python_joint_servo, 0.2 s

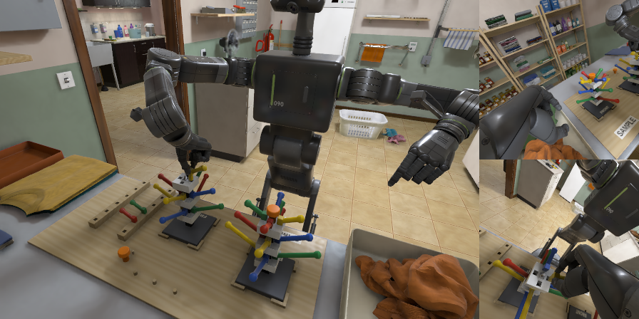R joints 102 25 -109 69 129 -110 -131, 445 -179 251, 0 -7 -100, -100 7 0, 0, tips 15 36 124, 16 58 125, 6 44 67, -10 40 59, -20 38 54. L joints 115 103 -105 127 102 -46 10, 362 326 312, 15 -39 -91, -93 26 -26, 18, tips 15 -24 124, 16 -70 125, 6 -44 74, -10 -40 66, -22 -39 60. Torso joints 371. Base. Camera 959 189 644, -80 -34 -50, -40 92 2
right.servo_j([1.772, 0.430, -1.895, 1.201, 2.250, -1.913, -2.288])
right.gripper.move(0.000)
right.move_thumb(0.015, 0.036, 0.124)
right.move_index(0.016, 0.058, 0.125)
right.move_middle(0.006, 0.044, 0.067)
right.move_ring(-0.010, 0.040, 0.059)
right.move_little(-0.020, 0.038, 0.054)
left.servo_j([2.005, 1.802, -1.835, 2.220, 1.782, -0.806, 0.174])
left.gripper.move(0.018)
left.move_thumb(0.015, -0.024, 0.124)
left.move_index(0.016, -0.070, 0.125)
left.move_middle(0.006, -0.044, 0.074)
left.move_ring(-0.010, -0.040, 0.066)
left.move_little(-0.022, -0.039, 0.060)
torso.move(0.371)
base.move(0.000, 0.000, 0.000)

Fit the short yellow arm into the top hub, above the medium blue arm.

right.servo_j([1.773, 0.435, -1.894, 1.206, 2.249, -1.914, -2.288])
right.move_thumb(0.021, 0.073, 0.104)
right.move_index(0.024, 0.022, 0.103)
right.move_middle(0.006, 0.043, 0.067)
right.move_little(-0.020, 0.039, 0.054)
left.move_index(0.015, -0.070, 0.125)
left.move_ring(-0.010, -0.041, 0.066)
left.move_little(-0.021, -0.039, 0.059)
